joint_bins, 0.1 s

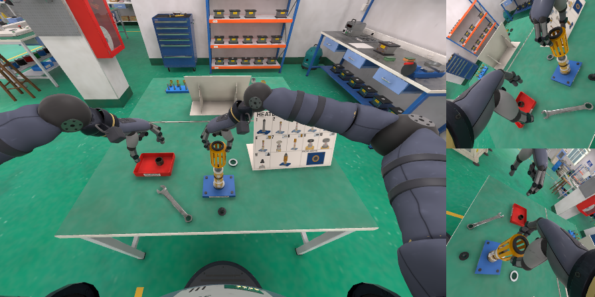R joints 86 30 -85 99 94 -57 -7, 498 19 281, -4 1 -100, 25 97 0, 50, tips 14 13 124, 23 78 125, 6 78 125, -10 43 56, -22 41 51. L joints 87 74 -81 127 78 -62 26, 466 239 309, 0 0 -100, -87 49 0, 80, tips 15 1 125, 24 -94 126, 6 -94 125, -10 -41 67, -21 -39 60. Torso joints 774. Base. Head 0 48. Camera 129 0 684, 67 0 -74, 0 -100 0

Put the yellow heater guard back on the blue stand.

126 127 128 127 128 128 128 94 128 128 128 128 128 128 128 128 128 128 128 128 128 128 128 128 128 128 128 128 128 128 214 128 128 128 128 128 128 128 128 128 128 128 128 128 128 128 128 128 128 128 128 128
